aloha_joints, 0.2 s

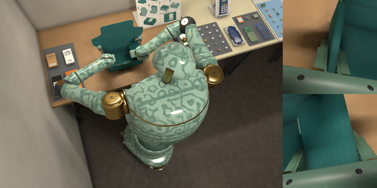R joints 104 6 -123 104 -155 80 -86, 512 -9 833, 58 0 -82, -2 -100 -2, 68. L joints 72 50 -88 117 56 -84 101, 522 202 826, 57 -1 -82, -1 -100 0, 10. Torso joints 276. Base. Camera -214 252 2046, 32 -15 -93, -32 -95 4
[1.264, 0.864, -1.536, 2.050, 0.973, -1.468, 1.768, 0.09, 1.811, 0.113, -2.146, 1.807, -2.707, 1.398, -1.501, 0.61, 0.276, 0.000, 0.000, 0.000]

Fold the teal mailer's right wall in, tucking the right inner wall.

[1.246, 0.877, -1.541, 2.043, 0.925, -1.421, 1.748, 0.08, 1.810, 0.114, -2.160, 1.799, -2.710, 1.410, -1.497, 0.58, 0.276, 0.000, 0.000, 0.000]
